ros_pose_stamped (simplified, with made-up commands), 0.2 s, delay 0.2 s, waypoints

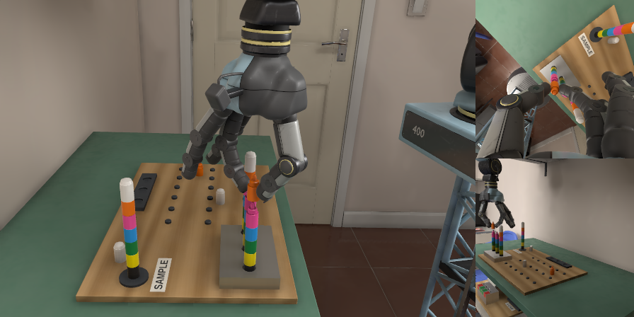R 544 109 179, 2 -2 -100, 64 -77 3, 13, tips 0 -19 175, 30 95 176, 0 17 177, -30 102 174. Camera 679 599 425, -20 -90 -39, -98 21 3
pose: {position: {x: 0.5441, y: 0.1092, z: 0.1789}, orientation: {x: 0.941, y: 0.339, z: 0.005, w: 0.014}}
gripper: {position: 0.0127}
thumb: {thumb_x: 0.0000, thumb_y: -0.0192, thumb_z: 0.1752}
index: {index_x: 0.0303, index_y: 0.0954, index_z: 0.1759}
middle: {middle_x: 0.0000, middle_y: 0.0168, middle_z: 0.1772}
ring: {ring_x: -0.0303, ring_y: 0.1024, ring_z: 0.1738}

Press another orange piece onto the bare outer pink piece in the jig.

pose: {position: {x: 0.5449, y: 0.1088, z: 0.1632}, orientation: {x: 0.940, y: 0.340, z: 0.004, w: 0.016}}
gripper: {position: 0.0003}
thumb: {thumb_x: 0.0000, thumb_y: -0.0064, thumb_z: 0.1703}
index: {index_x: 0.0303, index_y: 0.0944, index_z: 0.1759}
middle: {middle_x: 0.0000, middle_y: -0.0029, middle_z: 0.1692}
ring: {ring_x: -0.0303, ring_y: 0.1079, ring_z: 0.1699}
